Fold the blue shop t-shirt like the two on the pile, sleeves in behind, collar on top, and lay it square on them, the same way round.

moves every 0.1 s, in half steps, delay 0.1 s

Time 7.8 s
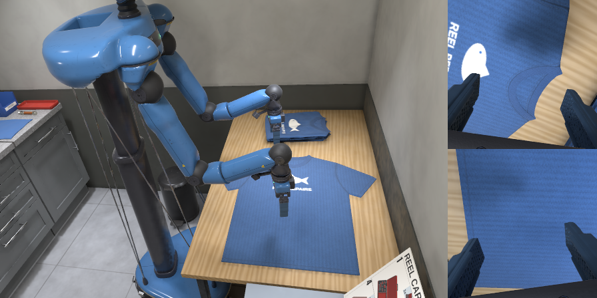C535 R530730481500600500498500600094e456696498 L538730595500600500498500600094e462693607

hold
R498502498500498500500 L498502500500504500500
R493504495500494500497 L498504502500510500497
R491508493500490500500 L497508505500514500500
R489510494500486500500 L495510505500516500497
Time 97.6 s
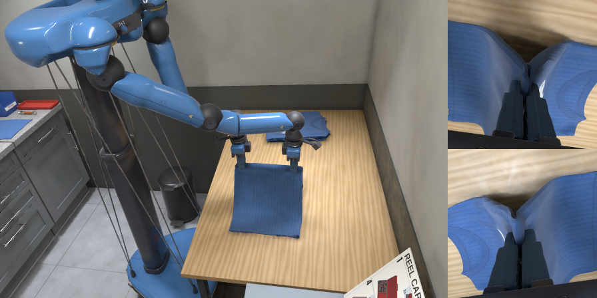C535 R549726526500600500474500403009e472648514 L497726539504600498526501597007e437682593

R505476496500508500500 L508474510500506496500
R506474493500508500500 L510474509500508496500
R508472492503508501500 L512474508500508496500
R510474492502510499500 L514472507500510494500
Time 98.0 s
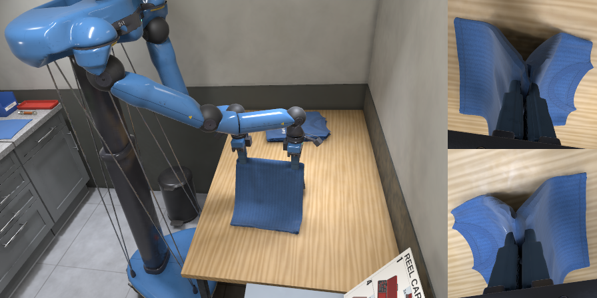C535 R550720525500600499469500405009e472648513 L499721542506600498531500595007e437682594

R509474490502510499500 L514474507500510494500
R508472488504510498500 L516474508501512493500
R510470487504512498500 L518472508501512493500
R509472485504514498500 L520470507501512493500
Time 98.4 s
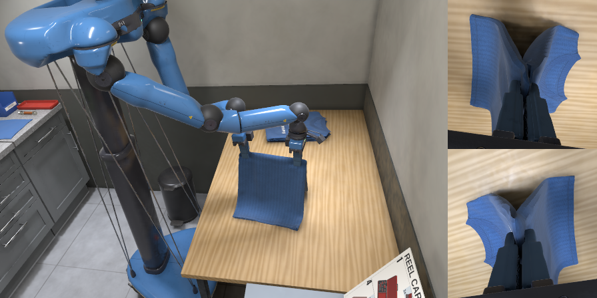C535 R552715523501600502462502407009e473648511 L502715543511599497538498592007e438682594

R511470485504514498500 L522470506501514493500
R510472483506516498500 L523472508503516492500
R509472481505516496500 L523472508503516492500
R507472480505516496500 L523472508503516492500
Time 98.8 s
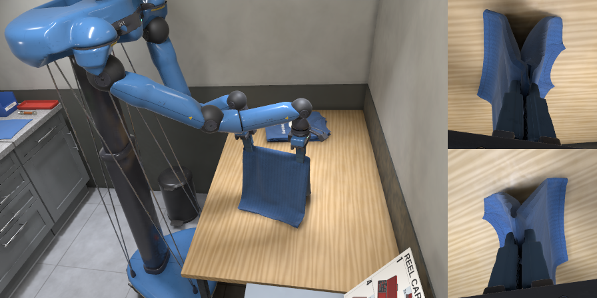C535 R555708519503600505452506412008e473647509 L507708545516599497548495588007e440681592

R506470482507518497500 L523470508505518491500
R505472481507518497500 L525470507505518491500
R504472479507518495500 L525472509505520491500
R503472481508520492500 L527472508506520493500
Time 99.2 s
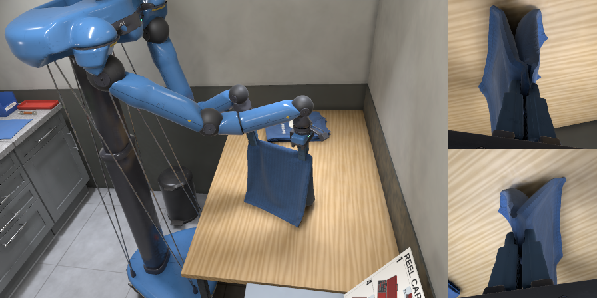C535 R556702515506599509441511420008e473648505 L513702547522598498558489580007e443680591

R503472481508520492500 L527472508508520492500
R501472482506520493500 L526472511508520492500
R499474483507522495500 L528472510506522493500
R498476484508522492500 L529474512508522492500
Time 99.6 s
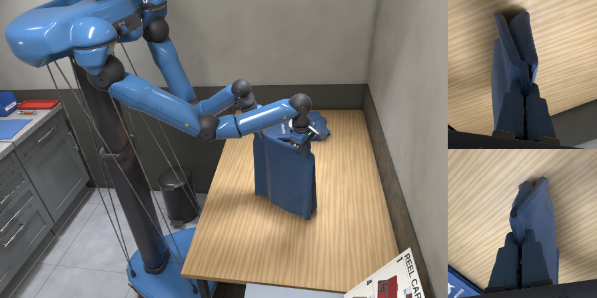C535 R557696510514598513431519431008e470652502 L519696549527596499570481569007e447679590

R498474484507522491500 L529474514508522492500
R495476487506524493500 L529474512508522492500
R493476488506524493500 L529476512508522492500
R491478489506522493500 L529478512508522492500
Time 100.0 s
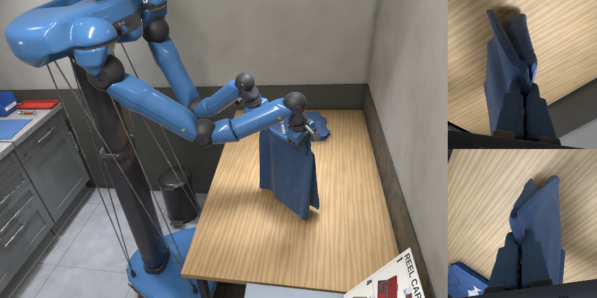C535 R556690507522596515421526445008e467656500 L526690551532595499579474555007e451677589

R491476489503524492500 L528476510508522494500
R490478491503524492500 L528476510508522494500
R488478492503524492500 L528478510508522494500
R486480493501524493500 L525480509508520494500
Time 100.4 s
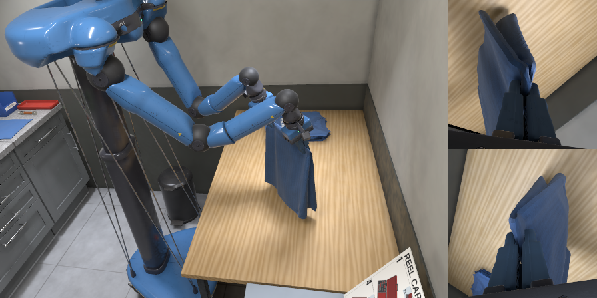C535 R554686505530594514414533461008e463660499 L532686554536593500586467539007e455676588

R485480495501522493500 L525480509507520495500
R483482496502522495500 L525480507507520495500
R484482498502522495500 L525482507507520495500
R482484499500522496500 L523484508507520495500
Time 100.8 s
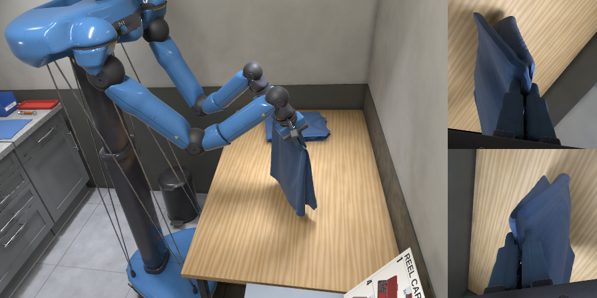C535 R551681503537592509410538477008e458663500 L538681555539592499590462523007e458674587

R483486501500522496500 L520484507507518495500
R484488502501520497500 L520486507505518496500
R484488504501518497500 L518488508506516498500
R485490506501518497500 L518490508506516498500
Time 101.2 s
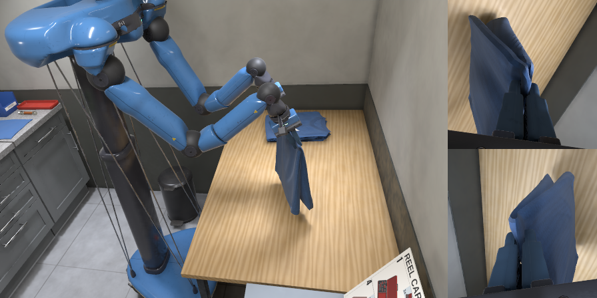C535 R548678503541591503409541493008e455666502 L543678557542591497591459508007e462672587

R486492508499518498500 L518492508503516497500
R486492508499516498500 L516492508503514497500
R487492510499514498500 L514494507504514498500
R489494509500514500500 L512494508502512499500
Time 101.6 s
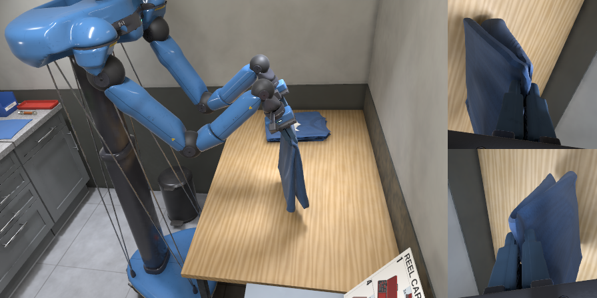C535 R545676505543590498410543505008e453668504 L547676559543590495590457496007e464671588

R490496508500512500500 L511494506502510499500
R490496508500510500500 L510496504502510499500
R490496506500510500500 L509496505502510499500
R492496506499510498500 L509496505502508499500
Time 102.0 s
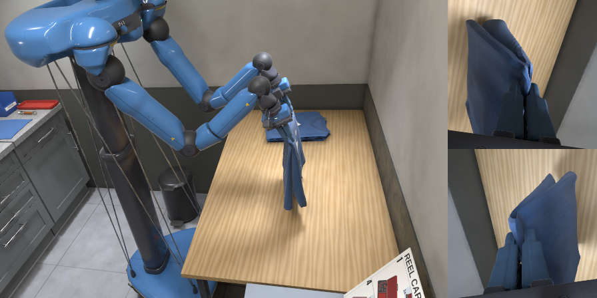C535 R542676507542590494411543513008e452668506 L550676560542590493589457487007e466670589

R493498505499508498500 L505496502501506497500
hold
R498498501 L500498500
L500498500
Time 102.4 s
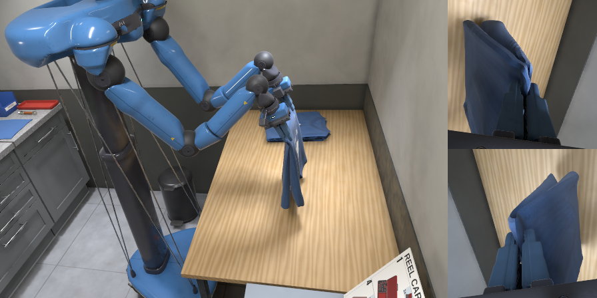C535 R541675508543590491412544518008e451669507 L551675561543590492588456483007e467670589

hold
hold
hold
hold
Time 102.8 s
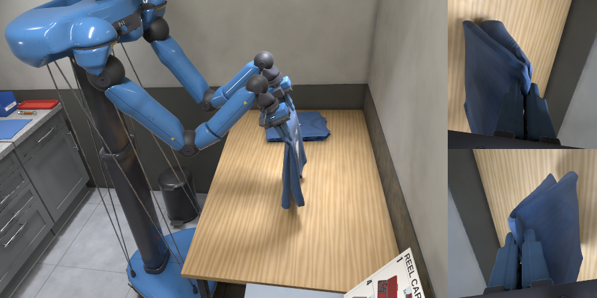C535 R541675508543590491412544517008e451669507 L552675561543590492588456483007e467670589

hold
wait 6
B500501500
B501508501
B503521503
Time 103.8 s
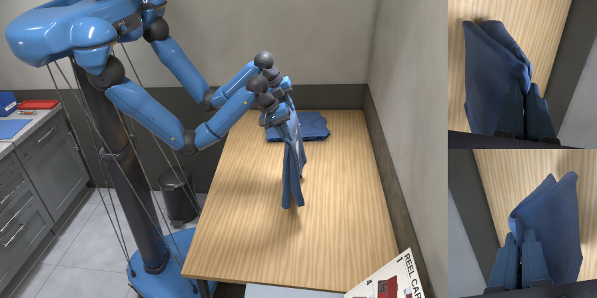C535 R541675508543590491412544517008e451669507 L552675561543590492588456483007e467670590

B504535505
B505546507
B506552508
B507555508
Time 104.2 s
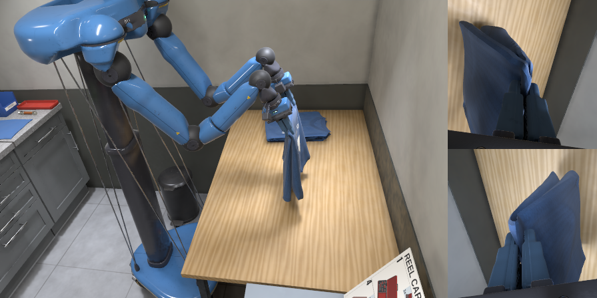C535 R545675521543590492412544517008e456669521 L555675574543590493588456484007e470670604

B507553508
B506547507
B504537505
B503525504
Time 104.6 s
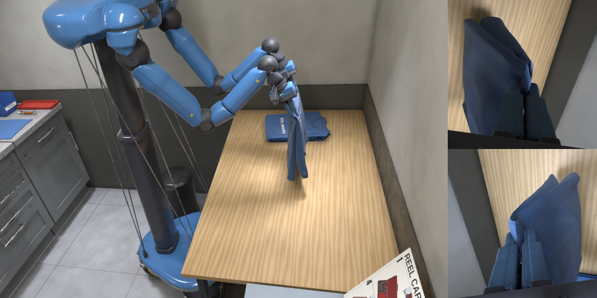C535 R555675551543590492411544514008e464669545 L563675605543590493589456486007e477670629

B501512502
R497498491502500499500
B500500500
B501502501
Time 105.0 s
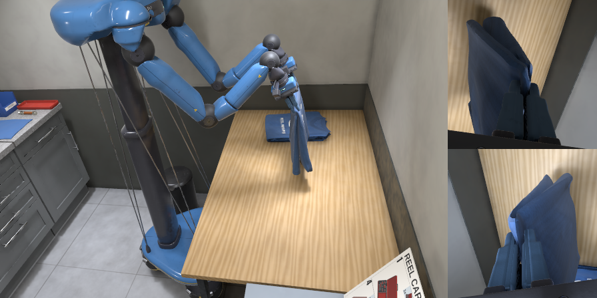C535 R557675559543590493411544513008e467669553 L565675612543590493589456487007e478670636

B501503501
B500504501
B500506501
B501507501
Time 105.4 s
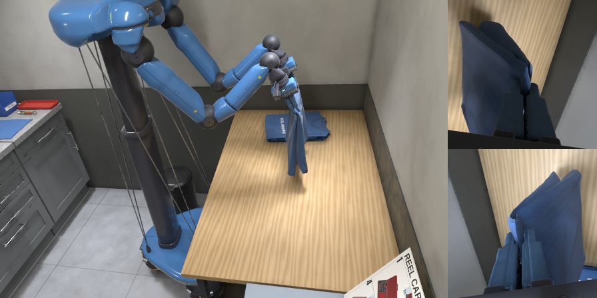C535 R557675558543590494411544513008e467669553 L565675611543590494589456487007e479670637

B501507500
B501507500
B501507501
B501507501
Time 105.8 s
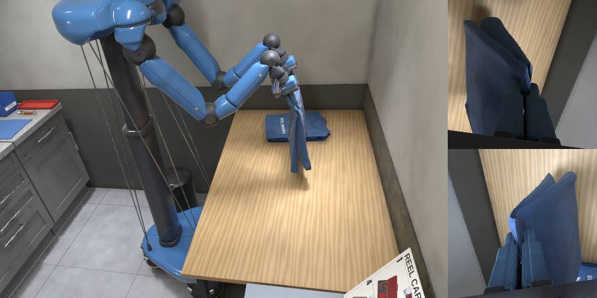C535 R558675562543590493411544513008e468669557 L565675616544590494589456487007e479670640

B501508501
B501509502
B501510502
B501510501
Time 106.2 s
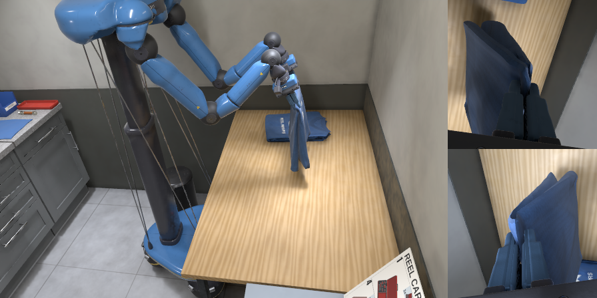C535 R559675566543590494411544513008e469669560 L567675619544590494589456487007e480670644

B501510501
B501510502
B502511502
B502511501
